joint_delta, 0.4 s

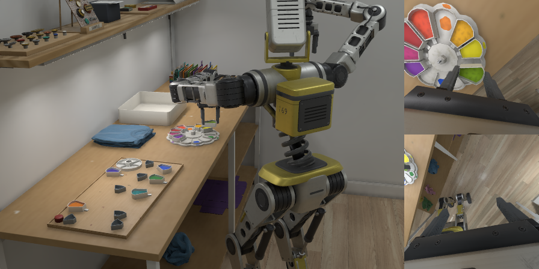R joints -7 127 31 106 -48 97 -149, 340 -317 1154, 0 0 -100, 0 -100 0, 110. L joints 78 12 -84 67 78 -88 38, 523 43 849, 0 0 -100, -29 -96 0, 55. Torso joints 374. Base. Camera -1305 1032 1588, 83 -43 -36, -47 -88 -2

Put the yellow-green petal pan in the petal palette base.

L473491491479481526495495 B500500500
